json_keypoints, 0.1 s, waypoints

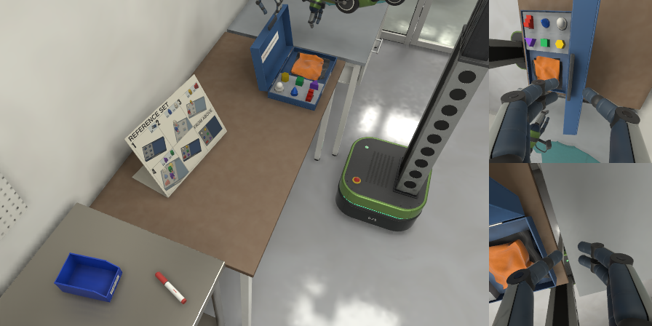R 602 -220 150, 0 -9 -100, -15 -98 9, 23, tips 0 -21 146, 12 19 147, -12 19 146. L 747 51 337, -21 0 -98, 98 -1 -21, 36, tips 0 27 146, 12 -26 146, -12 -26 146. Base. Camera 199 1644 1363, 24 -57 -78, -92 -39 -1
{"right": {"points": [601.3, -209.3, 269.6, 604.8, -199.2, 148.2, 598.3, -241.3, 152.1], "thumb": [0.0, -20.7, 145.8], "index": [11.5, 19.5, 146.9], "middle": [-11.5, 18.9, 146.5]}, "left": {"points": [772.4, 50.7, 454.7, 774.7, 50.8, 331.5, 720.0, 51.4, 343.2], "thumb": [0.0, 27.0, 145.5], "index": [11.5, -25.9, 146.4], "middle": [-11.5, -26.2, 146.4]}, "base": [0.0, 0.0, 0.000]}

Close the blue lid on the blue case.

{"right": {"points": [601.3, -208.3, 269.6, 604.4, -198.7, 148.1, 598.2, -241.2, 152.3], "thumb": [0.0, -20.8, 145.9], "index": [11.5, 19.2, 147.2], "middle": [-11.5, 19.0, 146.7]}, "left": {"points": [763.6, 52.3, 417.6, 760.0, 52.6, 295.7, 717.7, 52.7, 304.6], "thumb": [0.0, 19.9, 145.3], "index": [11.5, -20.1, 146.4], "middle": [-11.5, -19.6, 146.4]}, "base": [-0.2, -0.5, 0.000]}
